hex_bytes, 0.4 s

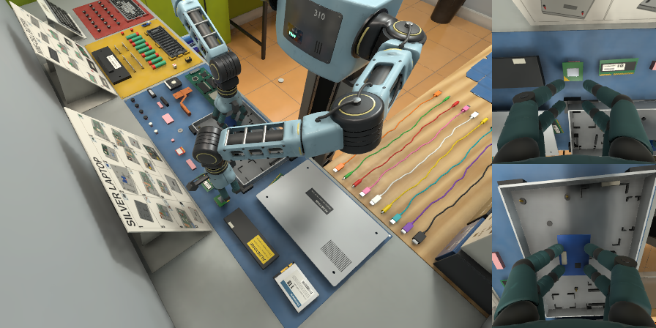R -69 682 617, -1 100 0, 84 1 54, 28, tips 19 -22 131, 19 22 131, -19 23 131, -19 -22 131. L -76 688 365, 7 100 5, -58 0 82, 25, tips 19 20 131, 19 -21 131, -19 -21 131, -19 21 131. Base. Camera 750, -2 84 55, 100 2 0

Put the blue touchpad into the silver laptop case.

57B9F59347EF80278DE0C8008008008008008008008008008008008007FF7FB800800800800C79800800800800800800800800800800800800800800800
